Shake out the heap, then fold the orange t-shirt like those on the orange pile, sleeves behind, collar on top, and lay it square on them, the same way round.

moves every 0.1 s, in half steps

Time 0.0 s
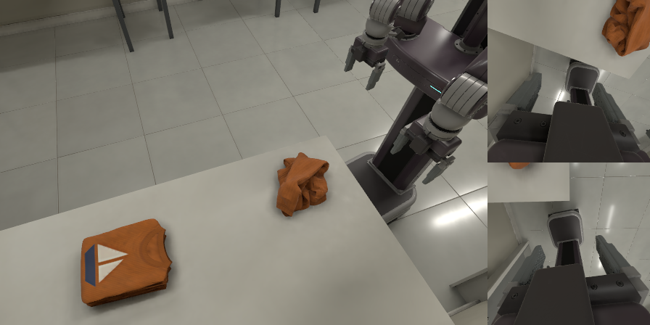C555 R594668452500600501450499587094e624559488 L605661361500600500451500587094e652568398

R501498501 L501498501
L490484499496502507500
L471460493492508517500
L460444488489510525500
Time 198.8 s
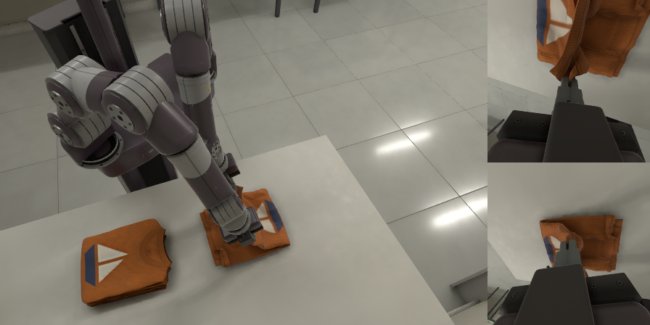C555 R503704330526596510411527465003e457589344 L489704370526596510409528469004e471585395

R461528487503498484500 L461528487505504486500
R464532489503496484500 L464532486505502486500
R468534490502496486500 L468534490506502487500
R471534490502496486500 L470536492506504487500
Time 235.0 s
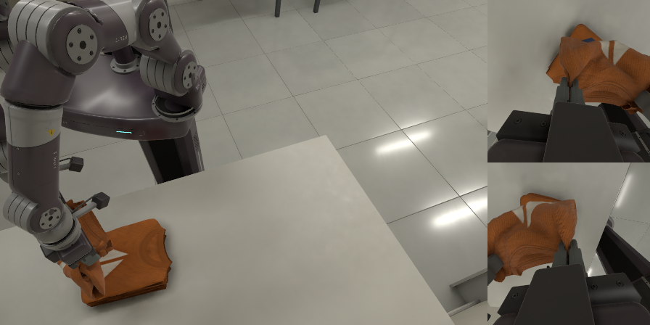C555 R392673335500600500437500577008e380555368 L415673306500600500437500578006e435564348

R516504509500524500500 L494504489500522500500
R516504506500522500500 L492504491499522501500
R514506505500522500500 L491506492499522501500
R514506505499520499500 L490506493499522499500
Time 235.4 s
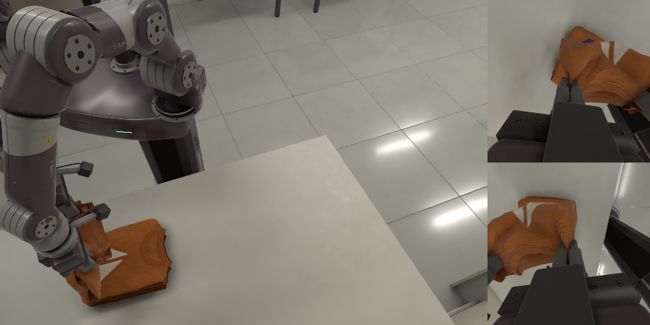C555 R395674336499600500450500586008e383556368 L414675304500600500449500586006e434566346

R516506506499520499500 L490504493499522499500
R516506506501522499500 L490504493500520500500
R514504505501520499500 L490504493500520500500
R507502504500512500500 L494504495499512501500
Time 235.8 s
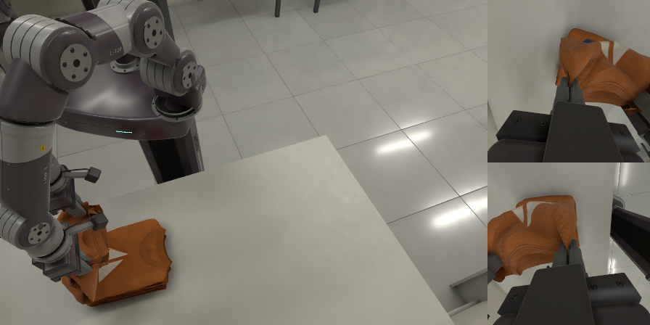C555 R398676337500600500465500594008e385557367 L411676301500600500465500594006e432568344

L499500499499504501500
R500498503
hold
hold
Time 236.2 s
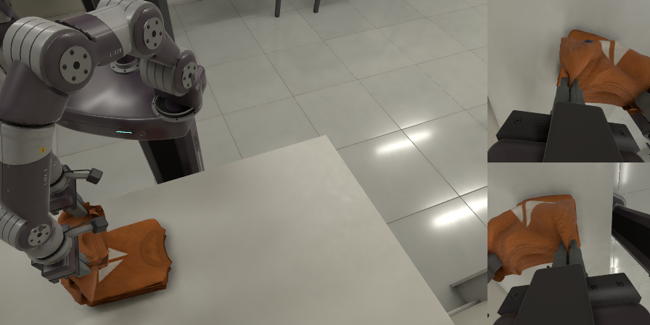C555 R399677337500600500467500594008e385558368 L411677301500600500467500594006e432568344

L500498503
hold
R497498503
hold
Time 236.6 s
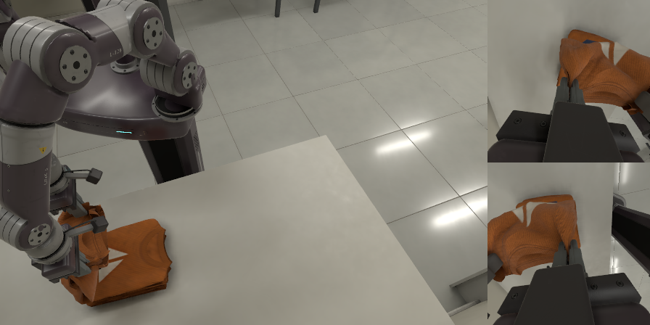C555 R398676337500600500467500594008e385558368 L411677301500600500467500594006e432568344

hold
hold
hold
hold
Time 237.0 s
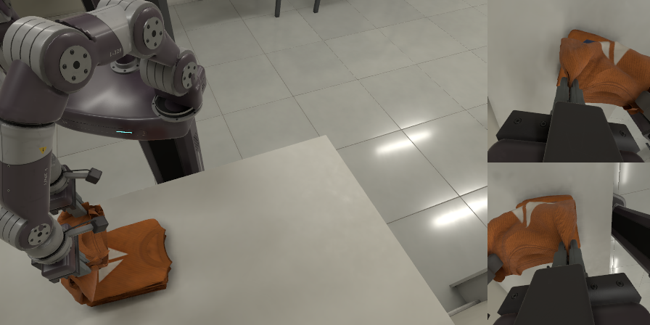C555 R398676337500600500467500594008e385557368 L411677301500600500467500594006e432568344

hold
R503510503 L503508503
R504522504 L504520504
R504526504 L504526504
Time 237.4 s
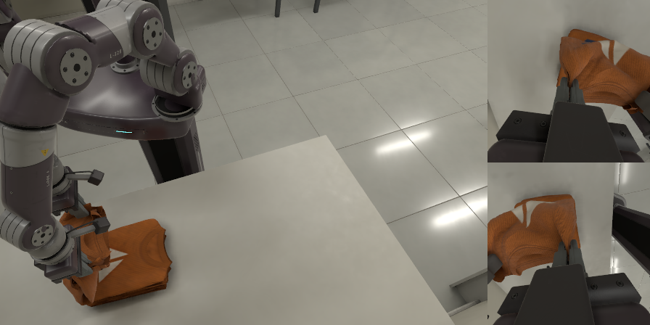C555 R399679337500600500467500594008e386559366 L412679301500600500467500594006e432569343

R506526503 L504524504
R504526504 L504522504
R506524505 L506522503499502499500
R512520508 L512520505
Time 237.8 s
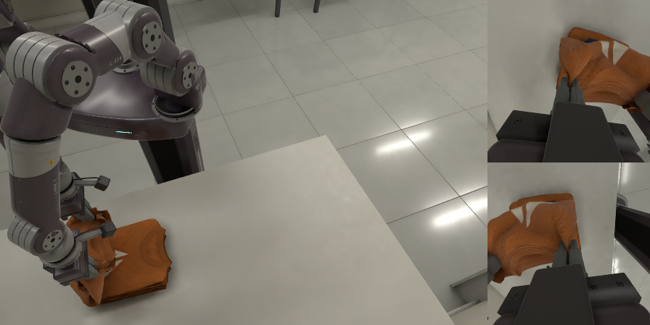C555 R400685338500600500467500594008e388564363 L413685302500600500467500594006e432573341

R519516509 L519518509
R522514509 L520514510
R520516510 L520514510500500500500
R518516510497502497500 L519514509503500500500
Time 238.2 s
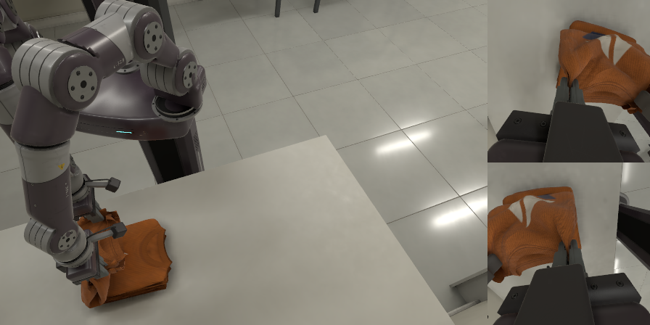C555 R404689339500600500467500594008e392567362 L417689303500600500467500594006e433574341

R519514509496502496500 L519516509506500500500
R517514508496500496500 L517516508506500500500
R517516508494500497500 L517516508506502500500
R517516508494500497500 L518514510506502500500
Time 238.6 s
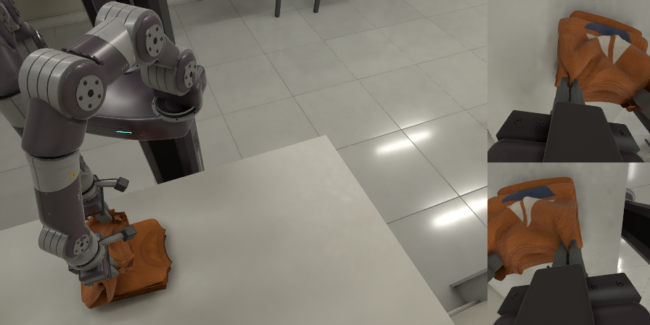C555 R408693340502600497467504594008e395569363 L421693305500600504467496594006e435577338

R518516510494500495500 L516514509506500503500
R516518509494502495500 L517518508507500501500
R517520508493502496500 L517522508508500500500
R517522508491500495500 L516522506507500501500
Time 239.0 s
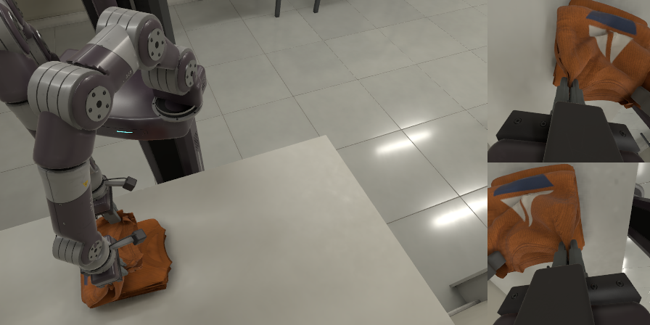C555 R412697342505600493468508594008e399573363 L425696306500600509467491594006e437580335

R516522509493500493500e517518493 L516522509509500502500e508512494
R516522509493500493500 L516522509510502501500
R516522509493500493500 L517522508508502500500
R516522509493500493500 L517522508508500500500
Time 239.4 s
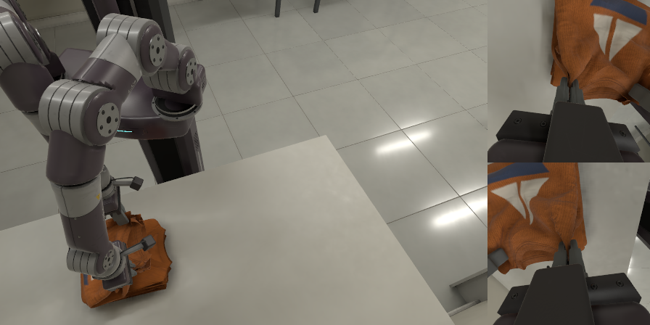C555 R416702343509599487468515594008e402577362 L428702307499599516468484593006e439586332

R516520509493500493500 L515518508507500501500
R509512505 L509510505504500501500
hold
hold
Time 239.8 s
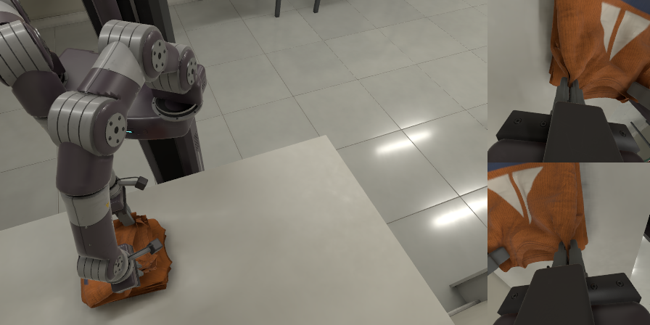C555 R418706344512598484468519593008e404580362 L431705308498598521467480592006e441588330

hold
hold
R500498503
L496498502
hold
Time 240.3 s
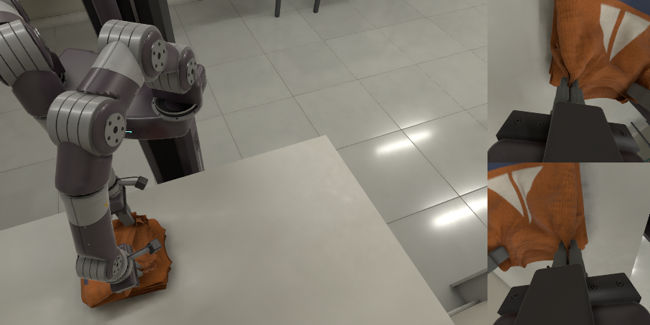C555 R418706344513598484468519593008e404580362 L431705308498598520467480592006e441588330

hold
hold
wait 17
R503506503496500496500 L504506504504500501500
R507514507494500495500 L509514505507500501500
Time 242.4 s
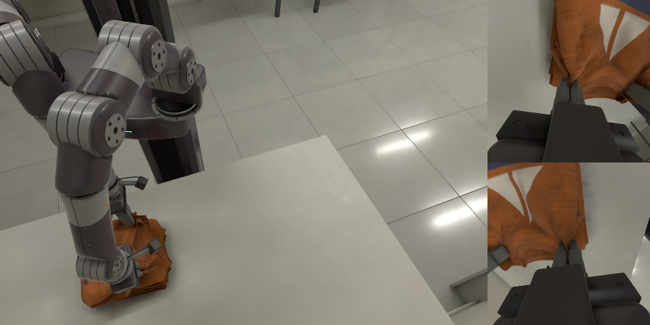C555 R419706344514598483468521593008e405581362 L431706308498598522467479592006e441589330

R510516507494500495500 L510518507508500500500
R509516505494500495500 L510518507508500500500
R507516507493502493500 L510516507509500502500
R509516505493502493500 L510516507509500502500
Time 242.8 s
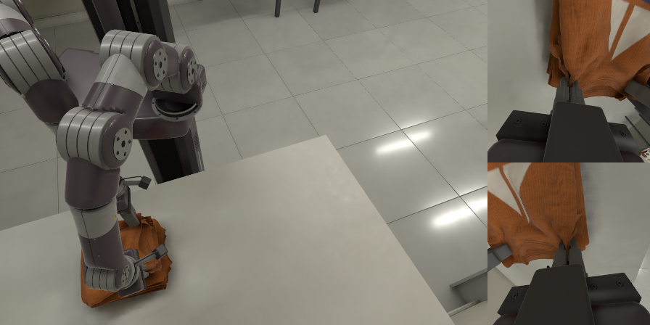C555 R421710345517596478470526592008e407585362 L434710309497596528467473590006e443594327

R510516507493500493500 L509516508507500501500
R509516505494498495500 L509518505507500501500
R507518507494500495500 L509518505507502501500
R507520507495500493500 L509518505506502500500
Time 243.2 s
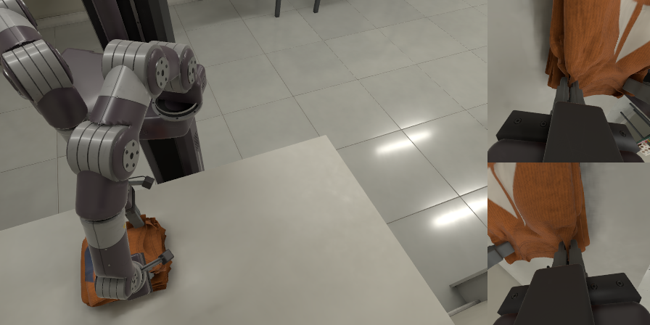C555 R423714346521594474471531590008e409590363 L436714310497594534468467589006e444600325

R509518505495500493500 L507518507506500500500
R507516507494500495500 L507518507507500501500
R504508504
hold
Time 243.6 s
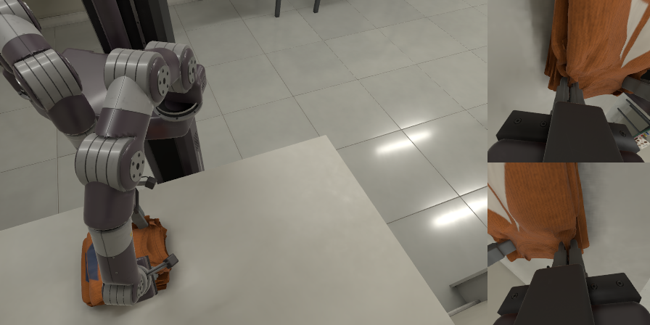C555 R425718346525593471472535589008e411595363 L437718311496593538468463587006e446605324

R499500501 L499498501
hold
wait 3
R500498503501500499500 L500498503500500500505
R501498501501500499506 L501498501501498499507
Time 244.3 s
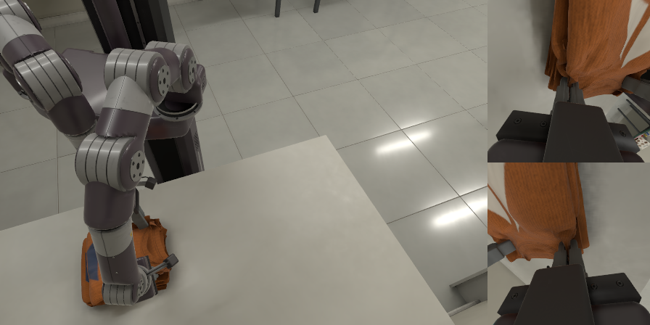C555 R425718347525593472472535589008e410595363 L438718311496593537468463587012e446604324

hold
R500498503500500500506 L499498501499500499506
R499498504 L500498500
R496498507501500501506 L500498497497500500506
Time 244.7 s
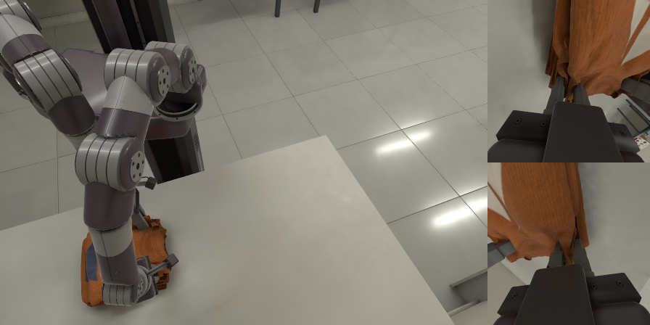C555 R425718347525593472472535589020e411595363 L438718310497593537467464587019e446605324

R496498507 L501498496
R498496509501500501506 L501496496499500499506
R498496509 L501496496
R496498510 L501496496497500500500
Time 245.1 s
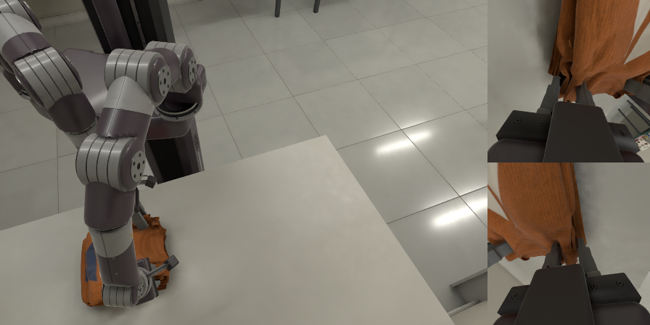C555 R425717348524593473471533590032e411594364 L438718309497593536467465588031e446604324

R495498512504498501500 L502496491
R494496516506498503500 L504494490496500499503
R494494516504500504500 L504494487493500499500
R494494516503500503503 L502494489493500499500
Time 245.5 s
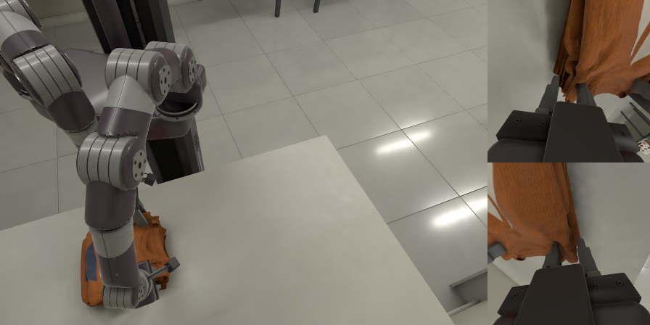C555 R424717351522595476470530591032e411593364 L439717306497594533467468589034e447603324

R496496510 L501496496
R497498506501500501500 L500498500
hold
hold
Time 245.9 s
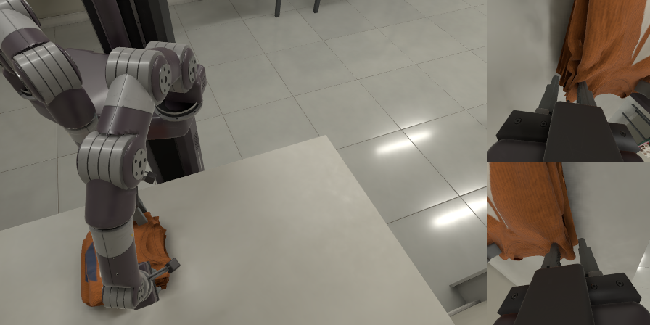C555 R423717352521595477470528591035e411592365 L440717305497595532467469589034e447603324

R497498506501500501500 L500496497497500500500
R495496514503500503500 L502494491494500500500
R492494517504500504500 L505494488493500499500
R492492517504500504500 L505492486493500499500
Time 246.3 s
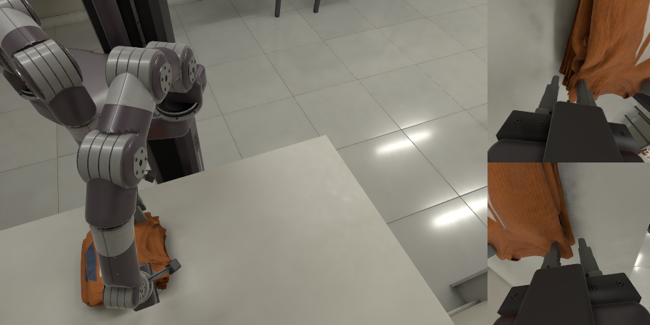C555 R422716354519596480469526592035e412591365 L440716303498596529467472590034e447602324

R494492516506500503500 L503490484493500499500
R492492517507500504500 L502490486491500498500
R490492518506500505500 L502490486491500498500
R491490516506500505500 L502488486493500499500
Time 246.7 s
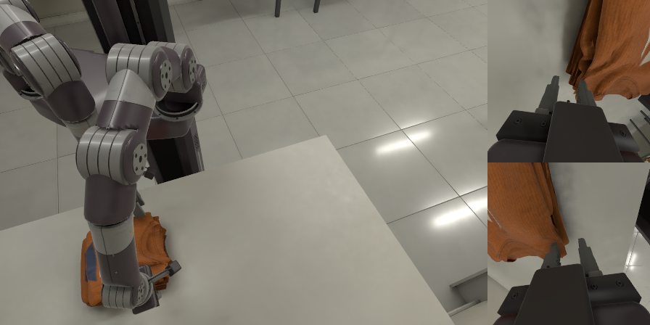C555 R421714357516597484469521593035e412589366 L441714299499597523467478592034e448600324

R492478512507500507500 L501478487490500499500
R491464508509500508500 L497464489487500499500
R490456505509500511500 L494456492486500498500
R490456502509500511500 L494456492486500498500
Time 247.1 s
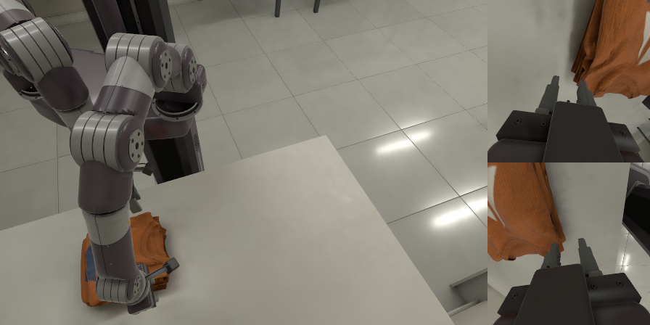C555 R419708358510599490468513594035e410581368 L441708296499599514466486593034e447593327

R490458499509500508500 L493456493489500498500
R491460495507500507500 L491458495490500499500
R494462492507500507500 L491460495492500500500
R494462492506500508500 L491462498493500499500
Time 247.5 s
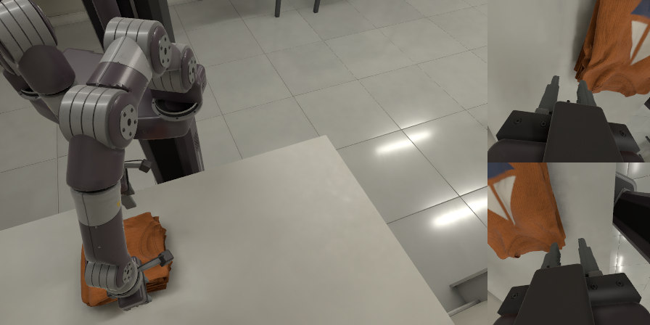C555 R418699357505600496467506594035e407573369 L440699294500600506466494594034e447584331

R494462492507500507500 L491462498491500498500
R494462492506500505500 L491460498490500499500
R494462492504500504500 L492460500
R497462492 L493460502
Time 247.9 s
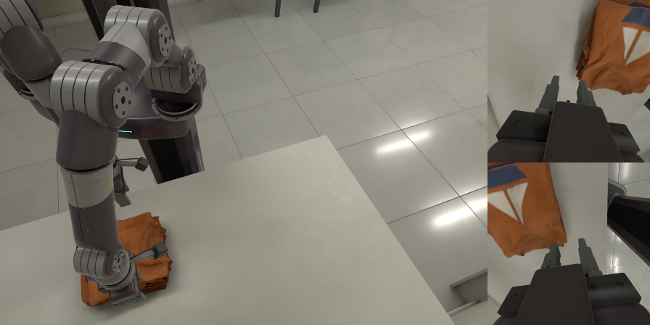C555 R417691355500600500467500594035e404566370 L438691294500600500466500594034e446577335

R500462492 L494462500
R500462492 L496462502
R498460490 L496460502
R497462492 L495460503
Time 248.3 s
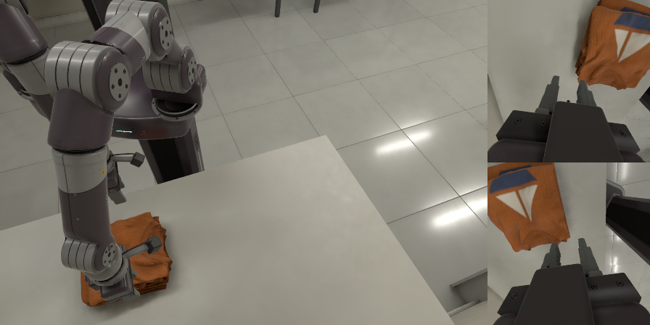C555 R417682352500600500467500594035e400560372 L437682293500600500466500594034e446571338

R498474496 L495474503
L497490503
hold
hold
